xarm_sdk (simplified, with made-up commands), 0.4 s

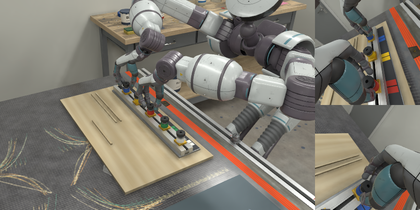R 692 -204 96, 1 -4 -100, 52 -85 4, 33, tips 20 30 153, 35 84 155, 9 85 154. L 692 14 93, 1 -2 -100, -26 96 -2, 34, tips 20 -27 153, 34 -82 155, 9 -80 155. Base. Camera 1296 1041 806, -45 -73 -52, -85 52 1
right.set_servo_cartesian([691.9, -203.9, 96.5, 177.6, 0.8, 31.6])
right.set_gripper_position(238)
right.move_thumb(20.3, 30.4, 153.3)
right.move_index(34.5, 83.5, 155.0)
right.move_middle(8.8, 84.6, 154.3)
left.set_servo_cartesian([692.4, 13.6, 92.9, -178.6, 0.2, -164.8])
left.set_gripper_position(241)
left.move_thumb(20.0, -27.3, 153.2)
left.move_index(34.2, -82.4, 155.1)
left.move_middle(8.8, -80.5, 154.6)
base.move(0.0, 0.0, 0.0)

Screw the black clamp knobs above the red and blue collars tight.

right.set_servo_cartesian([691.2, -205.4, 95.6, 178.2, 0.4, 74.5])
right.set_gripper_position(264)
right.move_thumb(21.6, 29.6, 153.3)
right.move_index(33.5, 86.5, 155.0)
right.move_middle(8.8, 86.6, 154.2)
left.set_servo_cartesian([691.8, 13.0, 92.5, -178.0, 0.1, -133.6])
left.set_gripper_position(275)
left.move_thumb(20.9, -28.4, 153.2)
left.move_index(33.7, -86.5, 154.1)
left.move_middle(8.8, -87.5, 154.6)
base.move(0.0, -0.1, 0.0)
